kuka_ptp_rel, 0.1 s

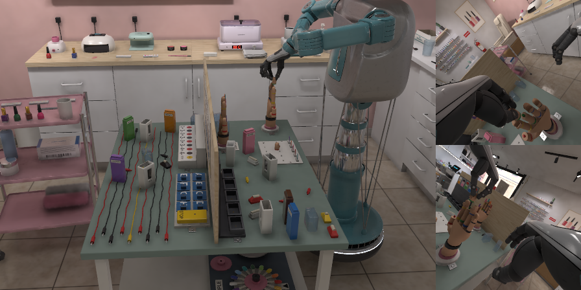R joints 50 75 -90 129 -24 -25 101, 385 -196 207, 28 36 -89, 84 36 41, 58, tips 15 10 124, 21 83 125, 4 83 125. L joints 88 19 -99 120 43 -85 95, 403 1 271, 0 0 -100, -98 19 0, 5, tips 15 -36 124, 21 -53 126, 5 -58 125. Torso joints 417. Base. Camera 765 1960 921, -5 -89 -45, -100 5 0

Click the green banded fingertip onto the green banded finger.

R: PTP_REL {A1 0.03, A2 -0.03, A3 -0.03, A4 0.03, A5 0.07, A6 -0.06, A7 -0.07}
R: GRIP(58.5)
L: PTP_REL {A1 -0.01, A2 0.13, A3 -0.02, A4 0.06, A5 -0.04, A6 0.06, A7 -0.03}
L: GRIP(0.0)
